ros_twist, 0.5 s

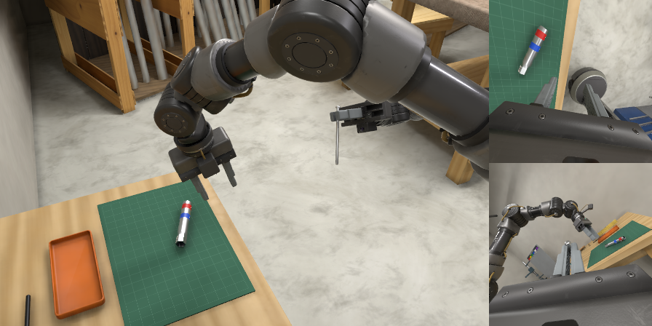R 491 300 192, -20 95 26, 78 31 -55, 5. L 456 598 121, 3 -29 -96, -5 -96 29, 52. Camera -138 801 668, 72 -32 -61, -40 -91 0

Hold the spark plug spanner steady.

right_twist: {linear: {x: 0.048, y: 0.007, z: -0.013}, angular: {x: -0.31, y: 0.96, z: 0.12}}
right_gripper: {position: 0.000}
left_twist: {linear: {x: 0.018, y: 0.141, z: -0.076}, angular: {x: 0.45, y: -0.26, z: -0.60}}
left_gripper: {position: 0.052}
